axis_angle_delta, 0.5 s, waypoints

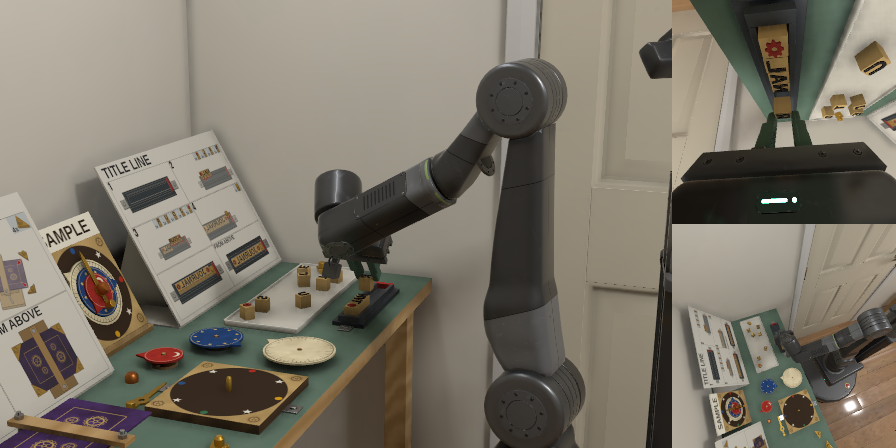R 374 -280 66, -6 -67 -74, 100 -9 0, 21. Base. Camera -9 1354 584, 25 -94 -25, -97 -26 0

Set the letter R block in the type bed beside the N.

position: 0.0 0.0 -1.6; rotation: 0.75 -0.60 0.27 0.1; gripper: 0.0
base: 0.0 0.0 0.0
